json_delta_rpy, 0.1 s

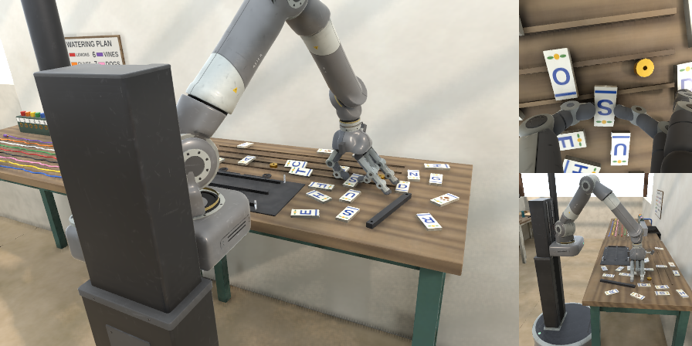R 595 -203 874, 13 -5 -99, -18 -98 2, 27, tips 0 -28 157, 30 118 163, 0 23 160, -30 118 163. Base. Camera -522 -505 1382, 80 46 -38, 47 -88 -6

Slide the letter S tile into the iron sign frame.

{"arm": {"position": {"x": -2.8, "y": 1.4, "z": 10.6}, "rotation": {"roll": 0.0, "pitch": 0.0, "yaw": 2.0}, "grip": 0.08, "thumb": {"thumb_x": 0.0, "thumb_y": 1.6, "thumb_z": -0.5}, "middle": {"middle_x": 0.0, "middle_y": -1.6, "middle_z": -1.1}}}
